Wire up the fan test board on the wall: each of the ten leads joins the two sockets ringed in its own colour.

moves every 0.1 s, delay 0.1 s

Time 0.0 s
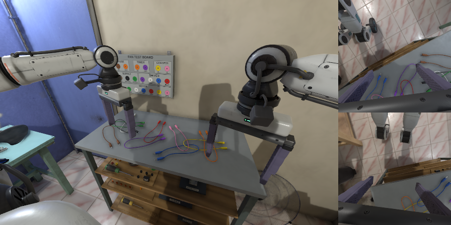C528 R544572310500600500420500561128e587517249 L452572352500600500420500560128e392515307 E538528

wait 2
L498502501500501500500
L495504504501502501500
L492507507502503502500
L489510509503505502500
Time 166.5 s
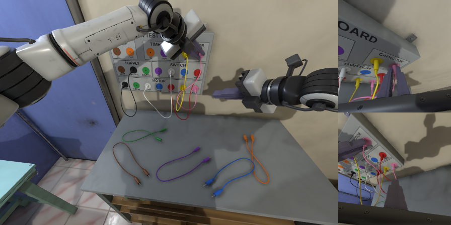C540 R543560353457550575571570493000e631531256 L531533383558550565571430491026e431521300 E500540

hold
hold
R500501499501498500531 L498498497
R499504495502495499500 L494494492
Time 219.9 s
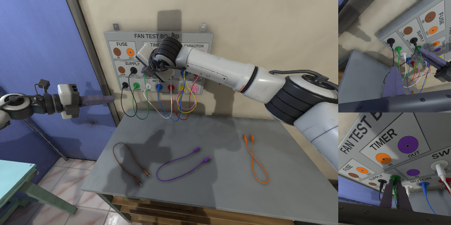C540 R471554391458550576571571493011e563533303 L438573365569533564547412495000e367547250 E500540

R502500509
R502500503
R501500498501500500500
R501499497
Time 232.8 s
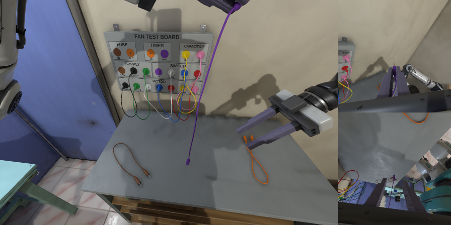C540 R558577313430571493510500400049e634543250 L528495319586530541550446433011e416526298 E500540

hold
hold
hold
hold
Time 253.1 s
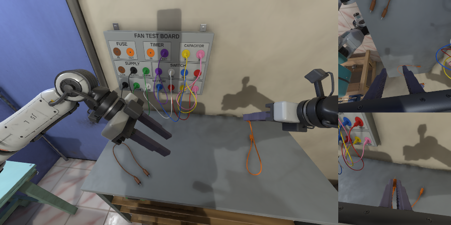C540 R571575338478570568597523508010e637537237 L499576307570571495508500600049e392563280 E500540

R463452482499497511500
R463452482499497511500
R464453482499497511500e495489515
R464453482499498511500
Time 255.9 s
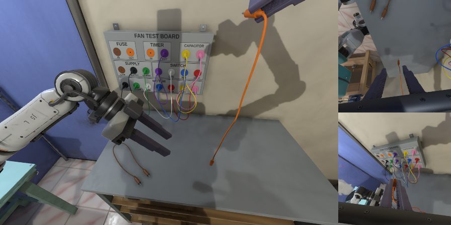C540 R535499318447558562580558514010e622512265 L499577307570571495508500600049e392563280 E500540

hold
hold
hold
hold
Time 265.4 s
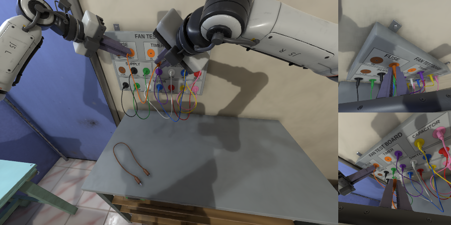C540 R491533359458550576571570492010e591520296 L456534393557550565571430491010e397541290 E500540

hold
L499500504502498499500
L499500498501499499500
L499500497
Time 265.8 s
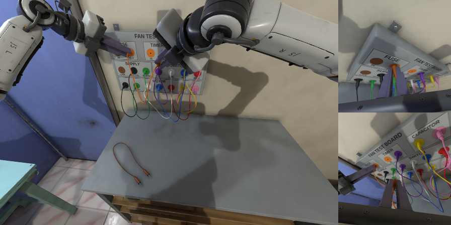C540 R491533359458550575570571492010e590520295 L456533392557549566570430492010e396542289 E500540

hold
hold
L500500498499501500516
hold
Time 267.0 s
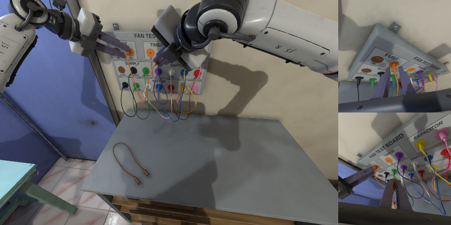C540 R489530362458550575571570492010e587519296 L453531388557549565570429492026e393542287 E500540

R484490528e477493506 L480485472
R483499532e477500507 L477482464500500500500
R485507530e477505508 L477483462500500500474
R488510524e483507506 L480487465500500500500
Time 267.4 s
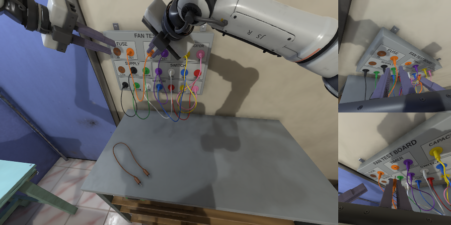C540 R482529375458550575571570492010e577518299 L444524374557549566570429492026e383541278 E500540

R492510519e488506504 L484491472500500500500
R494508515 L488494480
R495506510 L493497489500500500500
R498503505 L498499495
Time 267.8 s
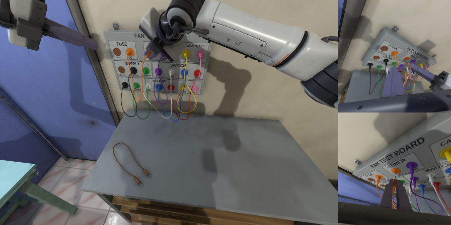C540 R478533382458550576571570493010e572520300 L438521364556549567570430492000e377541271 E500540

L500500499
hold
hold
hold
R501500504500501500500
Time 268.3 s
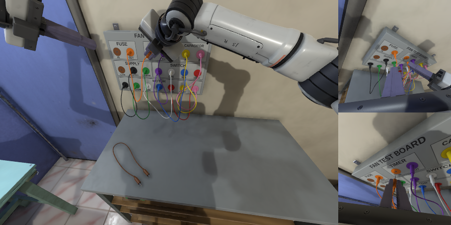C540 R478533382458550576571571493010e572520300 L438521364557549566570429492000e377541271 E500540

R501500509500502501500
R501501510
R501500509
R501500508
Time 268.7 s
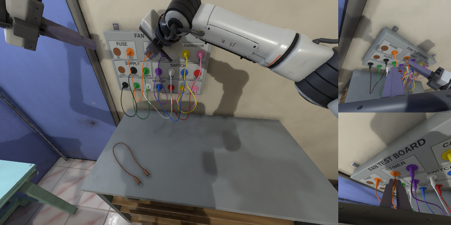C540 R479533386459550576570571491010e570520301 L438521364557549566570430492000e377541271 E500540

R501500509
R501500510501501500500
R502500512
R502500513
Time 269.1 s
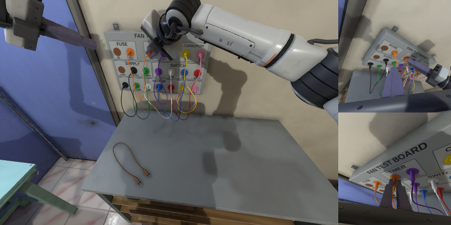C540 R479533389459550576570571491010e569521301 L438521364557549567570430492000e377541271 E500540

R503500514502501500500
R503500514
R503500512
R502500506
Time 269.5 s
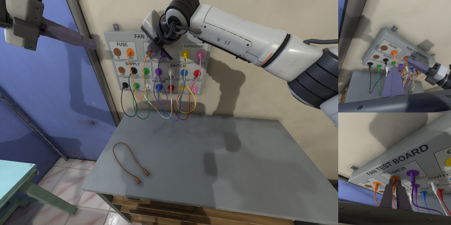C540 R479533390458550576570571492010e568521302 L438520364557549567570430492000e377541272 E500540

R501500500501501500500
R501500499
hold
hold
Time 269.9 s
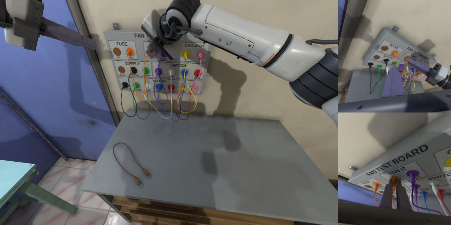C540 R479533390459549576570571492010e569521301 L438521364557549566570429492000e377541271 E500540

R501500502
R501500505501501500500
R502500510
R503500514
R503500515502502500500
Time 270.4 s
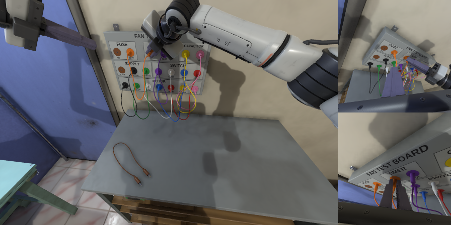C540 R479533391458550576570571491010e568521302 L438520364557549567570430492000e377541272 E500540

R503500512
R502500504502502500500
R501500498501501500500
R500500497
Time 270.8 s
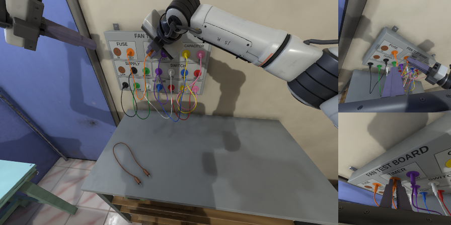C540 R479533390459550576570571492010e569521301 L438521364557549566570429492000e377541271 E500540

R500500497
hold
R500500497500500500500
hold
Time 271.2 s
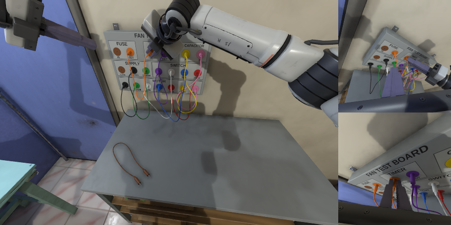C540 R479533390459549577570571492010e569521301 L438521364557549566570429492000e377541271 E500540

R500500497499500500515
hold
hold
hold
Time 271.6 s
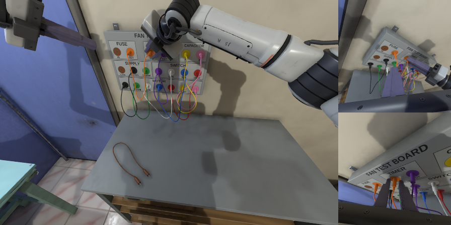C540 R479533389459550577570571491025e569521301 L438521364557549566570430492000e377541271 E500540

R501499499 L500501500501501500532
R503496494 L502505497502504501500
R506492487 L504510493503507501500
R509488478 L507517488505512502500
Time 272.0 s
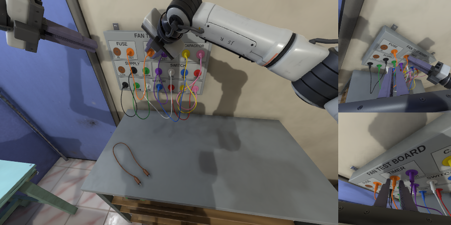C540 R481531387459550577570571491025e571520300 L439523363560548564570431486030e376543269 E500540

R512485470e523490493 L509524483508517503500
R515482460e527486490 L512531479510523503500
R517483453497500501523 L514535475511526504500
R520491452490500505500 L514538474511527505500
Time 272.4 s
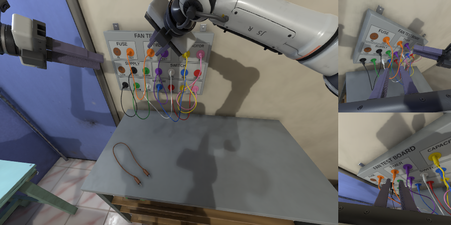C540 R487524370459550576569571491025e582515297 L444536354576543549564438454032e374552263 E500540

R523502454482501508500 L514539473511528505500
R524514459477502510500 L514539473512528505500
R522523465474503511500 L513539473512527505500
R521528468473504511500 L512539473511527505500
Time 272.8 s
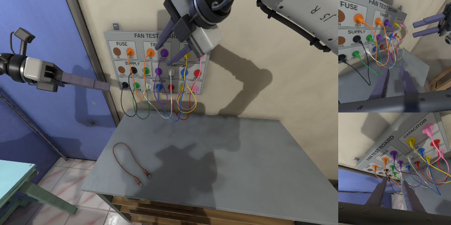C540 R497528352453565560558574466048e594518293 L450553342588543522542454422032e376560262 E500540

R521531468473505511500 L511540472511528505500
R520533469473507510500e522515490 L511540472512528505500
R519534469473507509500 L511540473512527505500
R518535470474507509500 L510541473512527505500
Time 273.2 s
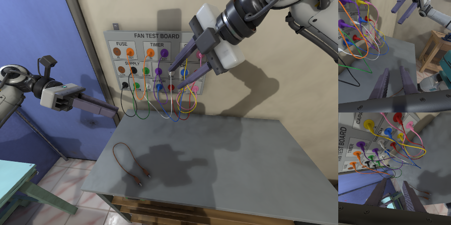C540 R506543338446576536542562433048e605526288 L455571329588548493508472404032e381567266 E500540

R517536471475508508500 L509541473512528505500
R516536471475508508500 L508541473511528505500
R515537472475508508500 L507540474511527505500
R514537473475508508500 L507540475512527505500e508501508
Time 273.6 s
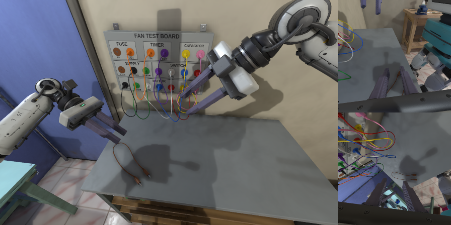C540 R514559325439578514525536410048e614536281 L459589318575557467469488406032e387572270 E500540

R512536475476508508500 L507540475512526505500e503495507
R510532479479508507500 L505535478510523504500e503495507
R509527483483506505500 L504529483509520503500e505499506
R506519487488504503500 L503522488507515503500e505500505
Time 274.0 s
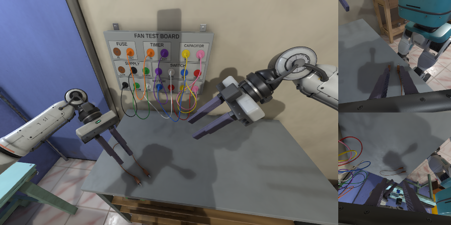C540 R518573316431573497512507401048e621545273 L462605308557567453437499422032e389570273 E500540

R504513492492503502500 L502514492504509502500e503500503
R502506496496502501500 L501507496502504501500e501500501
Le500499501
hold
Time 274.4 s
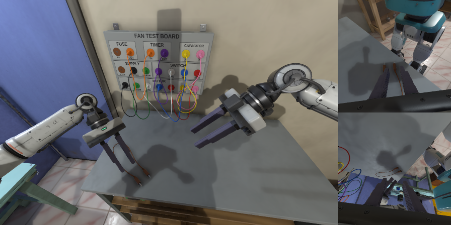C540 R519576313430571494508499400048e623546271 L462609306551571451431501428032e390570274 E500540

hold
L504507496
L508514492
L512521489
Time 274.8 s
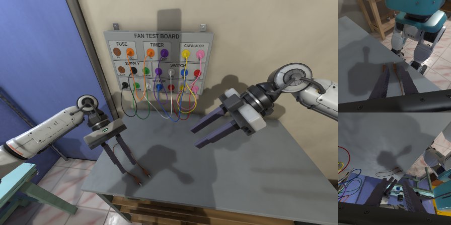C540 R519576313430571494509500400048e623546271 L464612304551571451431500428032e390572273 E500540

L514524487500499500500
L513521488
L509515491
L505509496
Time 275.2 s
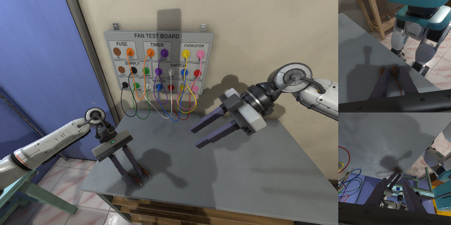C540 R519576313430571494509500400048e623546271 L469621299552571452431500427032e391576271 E500540

hold
L501500500500500500468
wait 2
L500500500
hold
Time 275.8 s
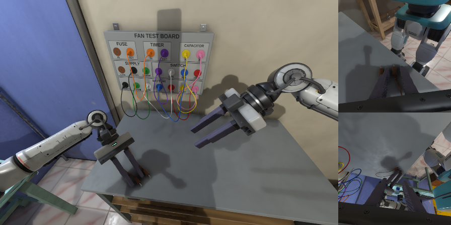C540 R519576313430571494509500400048e623546271 L470622299552571451431500427031e391576271 E500540

hold
hold
hold
L500493500
L500484500
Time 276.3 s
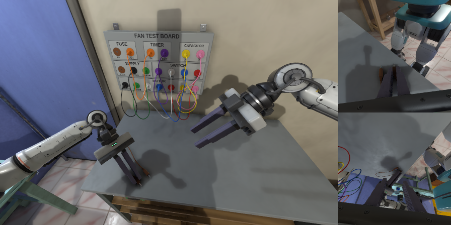C540 R519576313430571494509500400048e623546271 L470621299552570451431500427011e391576271 E500540

L501472501
L502463501500499500500
L506453502500496500500
L510446503500493500500
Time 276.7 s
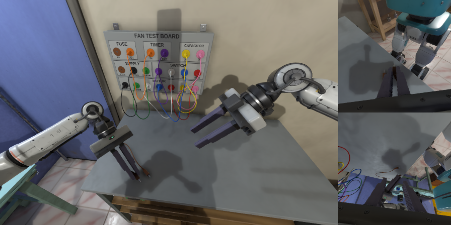C540 R519576313430571494509500400048e623546271 L470610299552571452432500427011e390572272 E500540

L515443504499491499500
L518443505499490499500
L520443506500489500500
L521444506500488500500
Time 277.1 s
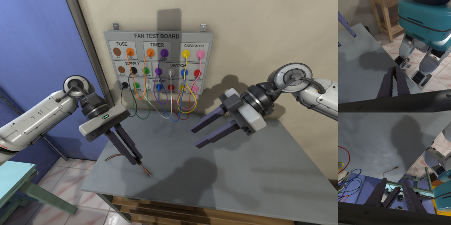C540 R519576313430571494509500400048e623546271 L477582301558571461444500417011e390562279 E500540

L520444506500488499500
L520444506500488499500
L520444506499487499500
L519444506499487499500
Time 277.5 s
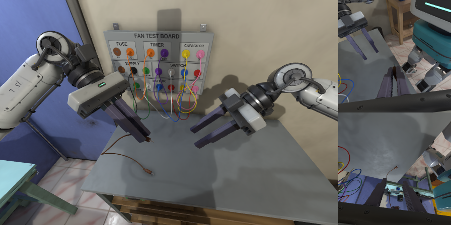C540 R519576313430571494509500400048e623546271 L486557304565571472460501408011e394551286 E500540

L518445506500488499500
L517448506500489500500
L515455505500491500500
L511463504500494499500
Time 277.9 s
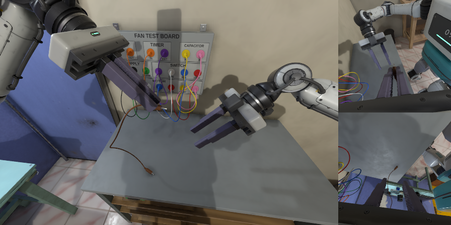C540 R519576313430571494509500400048e623546271 L494533306569571484477500403011e401536292 E500540

L506471503500496499500
L503477501
L502481500501499500500
L502482501501499500500
